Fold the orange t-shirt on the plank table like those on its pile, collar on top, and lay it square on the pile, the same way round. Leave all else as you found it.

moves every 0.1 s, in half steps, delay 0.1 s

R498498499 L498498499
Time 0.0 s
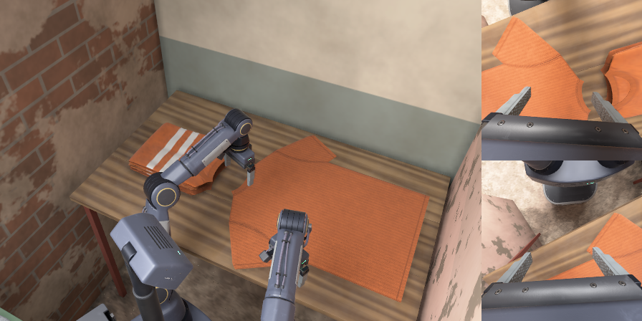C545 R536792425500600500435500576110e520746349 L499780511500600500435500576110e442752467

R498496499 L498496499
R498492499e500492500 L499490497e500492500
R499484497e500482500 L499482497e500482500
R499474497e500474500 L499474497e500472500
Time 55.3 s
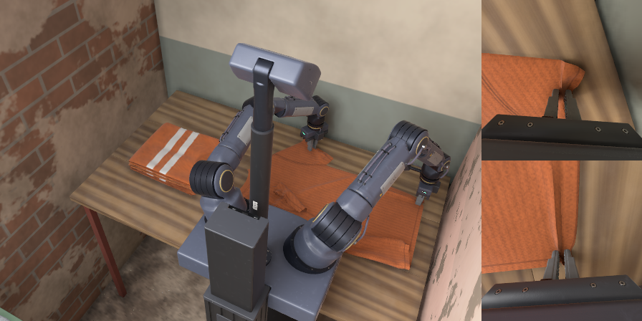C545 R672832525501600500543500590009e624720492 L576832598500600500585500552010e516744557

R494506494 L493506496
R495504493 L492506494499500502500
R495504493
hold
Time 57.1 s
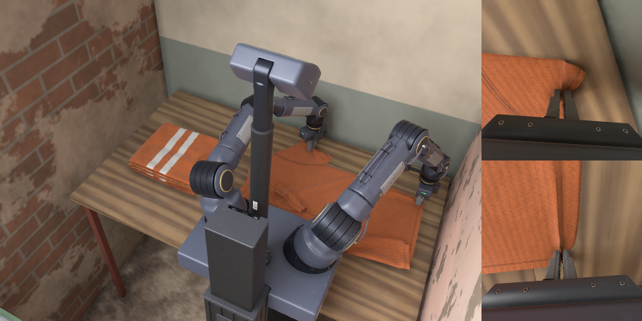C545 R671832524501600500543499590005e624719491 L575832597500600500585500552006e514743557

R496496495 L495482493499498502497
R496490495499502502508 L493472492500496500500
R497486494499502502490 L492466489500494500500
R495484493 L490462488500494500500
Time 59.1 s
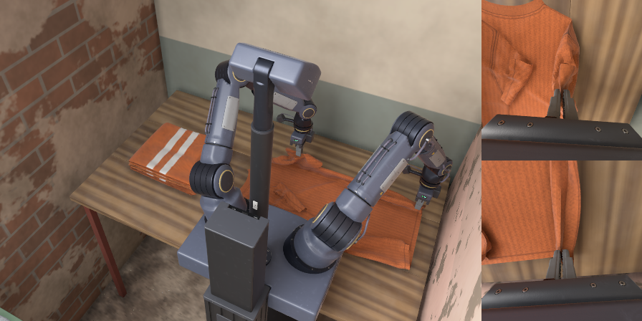C545 R665821510499600500544501590003e620704482 L557803561500600500546500589004e494700545

R492500485 L478506456498478499500
R494502486 L479510459499480502500
R493502487 L482510466500484500500
L489506478500490500500
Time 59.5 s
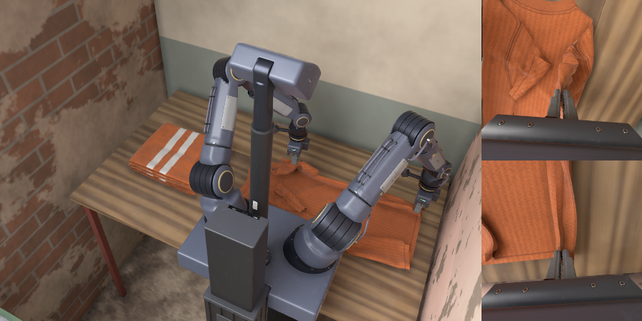C545 R663822507499600500544501590003e620702481 L552805551500600499530501595004e493695541

hold
hold
hold
hold
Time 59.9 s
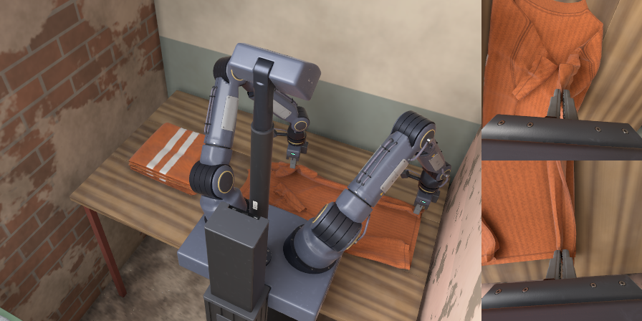C545 R662822505499600500544501590003e620702481 L551806547500600499524501597004e493694540

hold
hold
hold
L498500499
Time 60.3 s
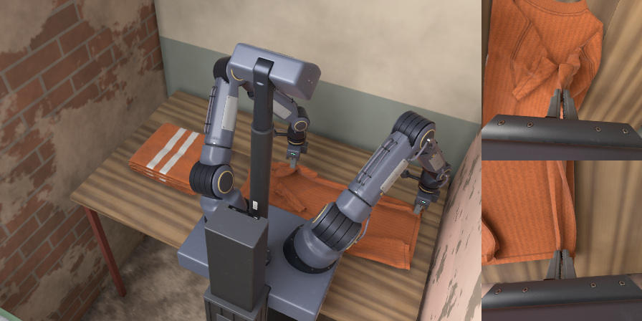C545 R662822505499600500544501590003e620702481 L551806547500600499524501597004e493694540

hold
R500498496 L501500498 B500500501
R504498493 L505498498500502500500 B499501503
R506498492500502500500 L510498498 B498501504
R508498489500504500500 L513498498501502498500 B498502506
R511498483500504500500 L517500498501504498500 B497503508
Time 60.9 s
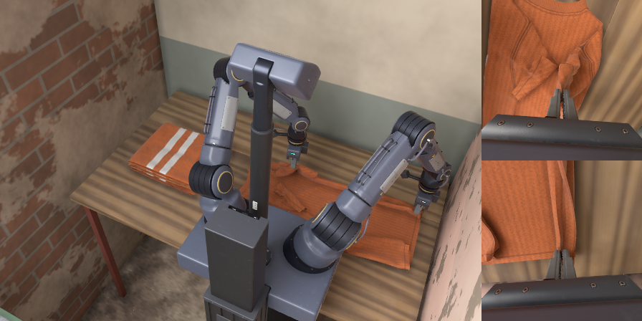C545 R663822505499600500544501590003e620702481 L551806547500600499525501597004e493695540

R514498482500504500500 L520500497500504500500 B497503510
R516498479500504500500 L522498496500504500500 B496503512
R520498475500506500500 L529498497500506500500 B496504513
R522498471500506500500 L531500496500506500500 B495504515
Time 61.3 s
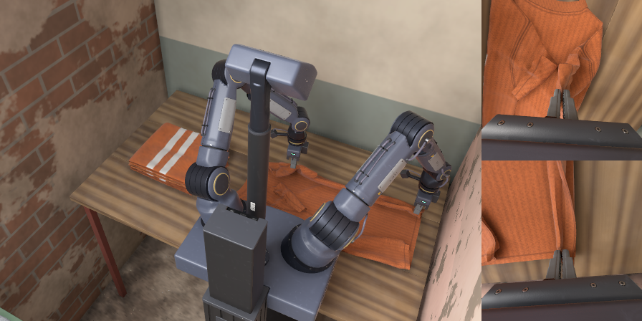C545 R662822505499600500544501590003e619703481 L551806547500600499524501597004e492696539

R525496470501506498500 L534498496500506500500 B494504516
R526498468499508497500 L537498495501506498500 B494505517
R530498466500508500500 L541498495501508498500 B494506519
R530498466500508500500 L540500497500508500500 B493506521
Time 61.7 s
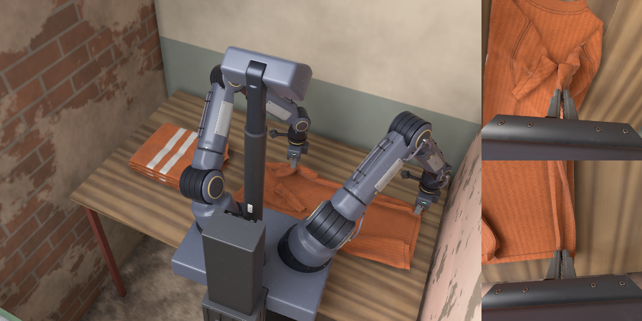C545 R663822505500600500545501589003e618703482 L551806547500600500525500597004e490699537

R530498464500508500500 L543498496500508500500 B493506521
R532498461500508500500 L547498493501508498500 B493506521
R533498459500510500500 L548500494500508500500 B492506522
R533498459498510499500 L548498494500510500500 B492506523
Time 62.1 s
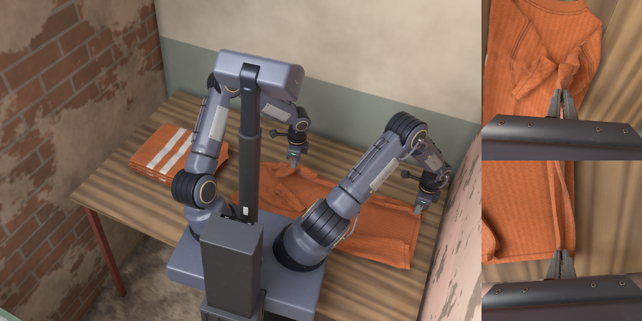C545 R663822505499600500544501590003e616704483 L551806547500600500525500597004e488703535

R536496458498510499500 L548498494501510498500 B492507524
R536498458500508500500 L548498494501510498500 B492507524
R537498456501508498500 L550500495500510500500 B492507524
R534496457501510498500 L551498493500508500500 B492506523
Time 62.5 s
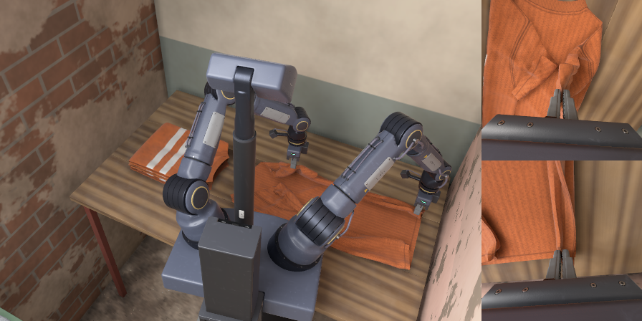C545 R662822505499600499544501590003e613706484 L551806547500600500525500597004e486707530

R536498458500510500500 L551498493500508500500 B492506523
R536498458500510500500 L548498494501510498500 B492507524
R533498459500510500500 L548498494501510498500 B492507523
R532496461500508500500 L546498495500508500500 B492506523
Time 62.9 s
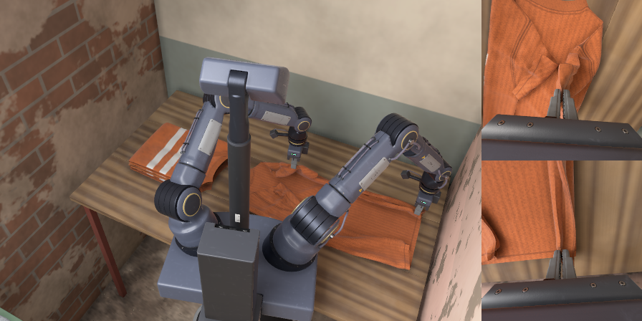C545 R663822505499600499545501589003e611708485 L551806547500600499525501597004e485712526

R532498461500508500500 L544500494500508500500 B493506521
R532500461500508500500 L546500495500508500500 B493506521
R529498463501508498500 L541498495501508498500e533528497 B493506520
R527496467501508498500 L538498493501508498500 B494505519
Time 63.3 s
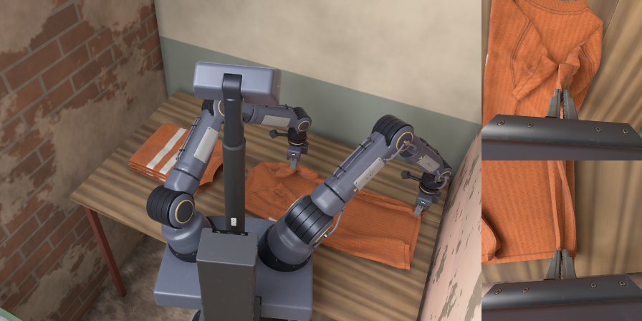C545 R663822504499600499544501590003e609710486 L551806547500600499525501597004e484717521

R526496468498508499500 L534498496500506500500 B495505517
R524498472498506499500 L534498496500506500500 B495504516
R520498475500506500500 L530498495501506498500 B495504514
R518498475 L527498496501504498500 B495504513
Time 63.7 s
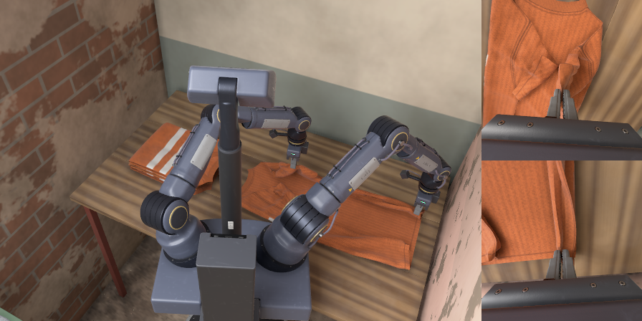C545 R662822505500600499544501590003e606712487 L551806547500600499525501597004e483722516

R514498478500504500500 L522498496500504500500 B496503511
R512498482500504500500 L518500496500504500500 B497503509
R512498486500504500500 L515500497 B498502508
R508498489 L510498498500502500500 B498502506
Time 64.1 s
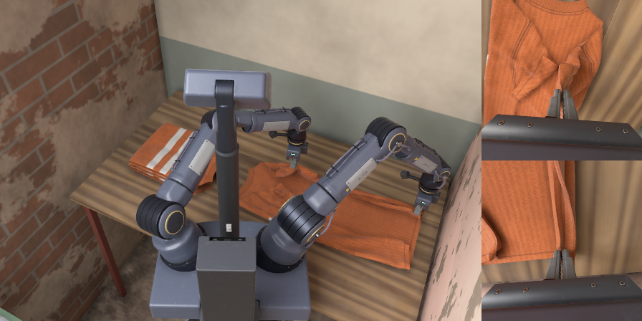C545 R662822504499600499545501589003e605713487 L551806547500600499525501597004e484725513

R505498491 L505496498 B498501504
R501498494 L503498495 B499501502
hold
hold
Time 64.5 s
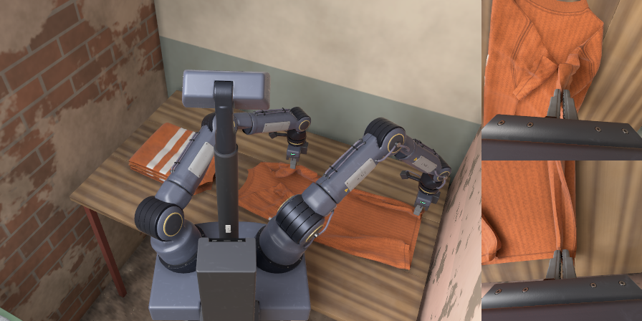C545 R662822504499600499544501590003e604713487 L551806547500600499524501597004e484726511

hold
hold
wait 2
R496498495504500497509 L494500490504496497509
R495498493506500497490 L489504478506492497490
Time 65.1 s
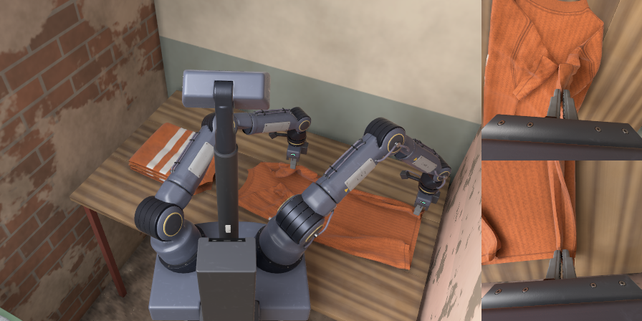C545 R662822504499600499544501590003e604713487 L551806547500600499524501597004e484726511

R494500490509500496500 L485508474509488496500
R494500490509500496500 L483512473509486496500
R494502490510500494500 L482516470510486494500
R493504492513500493500 L483518468511486492500
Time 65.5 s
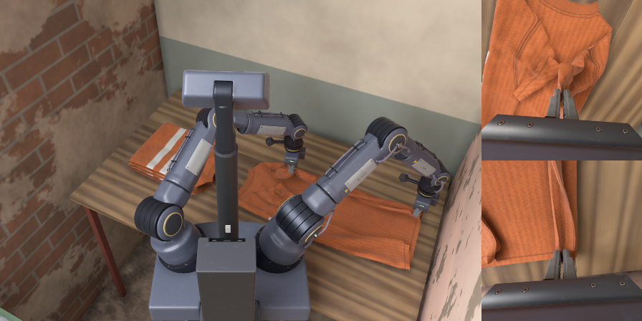C545 R661823503502600505544495590004e604710484 L548809542503600505516494598004e480719511

R492504489513500493500 L483520468511486492500
R492504489512500495500 L483524468510486494500
R494504490512500495500 L485528469508486493500
R495506488512500495500 L486530472509488491500
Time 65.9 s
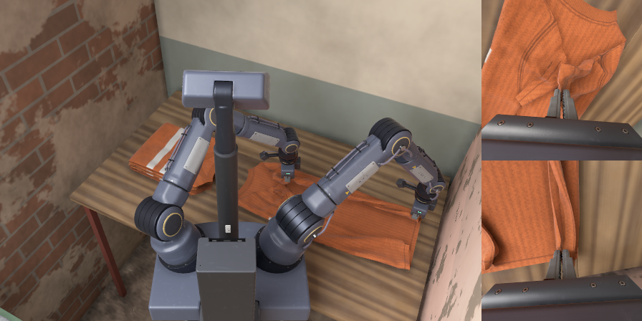C545 R660824501507599514544485589003e605707479 L545814535507599514505486599004e478712508

R495506488510500494500 L486530475508490493500
R494506490510500494500 L487530477508490493500
R495506493509500496500 L490528481508490493500
R496504491506500497500 L491526484507492495500
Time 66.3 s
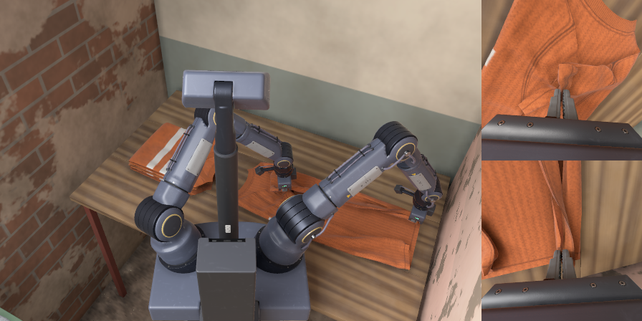C545 R659826499511597522543476587003e607706473 L542821530511597521496479598004e481709504

L494514490
hold
R497498501
hold
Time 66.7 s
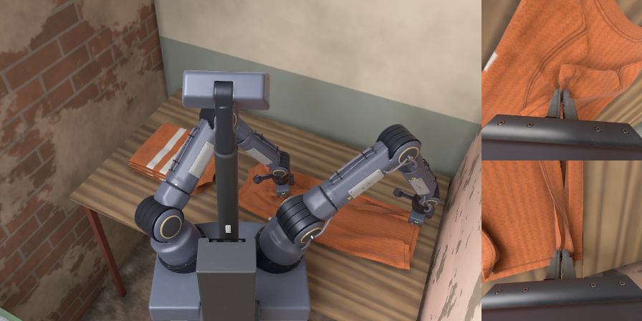C545 R659827498512596524543473586003e608706471 L541824528512596525492476597004e485708501

hold
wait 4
R499500497 L497500496500498500500
R497500496499500502500 L498500495499498502500
R497500496 L498500492496500503500
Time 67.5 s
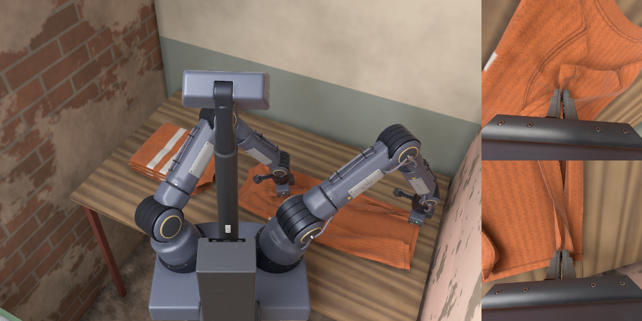C545 R659827498512596524542473586003e608706471 L541824528512596524492476597004e485708501

R497500496497500501510 L498500490496500503510
R497500494495500502506 L498500490495500502505
R497500494494500503511 L498500490494500503511
R495500493491500504500 L498500492491500504500
